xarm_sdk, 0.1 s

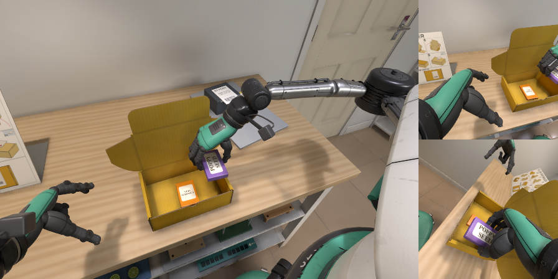R 417 -84 137, -2 -1 -100, 40 92 -1, 54, tips 15 10 125, 21 79 125, 4 79 125, -13 79 122, -27 90 109. L 455 219 186, -7 -57 -82, -97 24 -8, 96, tips 15 12 123, 24 -106 124, 6 -107 125, -10 -40 66, -21 -39 60. Base. Camera 152 179 614, 51 -48 -72, -66 -75 3
right.set_servo_cartesian([417.3, -84.4, 137.5, -179.2, -0.6, 156.5])
right.set_gripper_position(480)
right.move_thumb(15.0, 10.1, 124.7)
right.move_index(20.7, 79.1, 125.1)
right.move_middle(4.1, 79.5, 125.3)
right.move_ring(-12.7, 79.2, 121.8)
right.move_little(-27.4, 90.3, 108.9)
left.set_servo_cartesian([454.9, 219.2, 186.4, -174.4, -34.4, -107.3])
left.set_gripper_position(850)
left.move_thumb(14.9, 12.4, 123.0)
left.move_index(23.6, -105.8, 124.3)
left.move_middle(5.8, -106.6, 125.5)
left.move_ring(-9.6, -39.7, 66.2)
left.move_little(-21.1, -38.9, 60.1)
base.move(0.0, 0.0, 0.0)

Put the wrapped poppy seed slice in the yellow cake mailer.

right.set_servo_cartesian([435.6, -43.3, 136.9, -179.6, -0.3, 158.1])
right.set_gripper_position(346)
right.move_thumb(15.4, 19.3, 123.7)
right.move_index(20.7, 74.3, 124.6)
right.move_middle(4.2, 76.7, 124.4)
right.move_ring(-12.4, 77.3, 122.0)
right.move_little(-27.2, 90.3, 108.9)
left.set_servo_cartesian([454.9, 219.4, 186.8, -174.4, -34.5, -107.4])
left.move_index(23.8, -106.1, 123.8)
left.move_middle(5.9, -106.8, 125.5)
left.move_ring(-9.6, -39.7, 66.9)
left.move_little(-20.8, -38.5, 60.3)
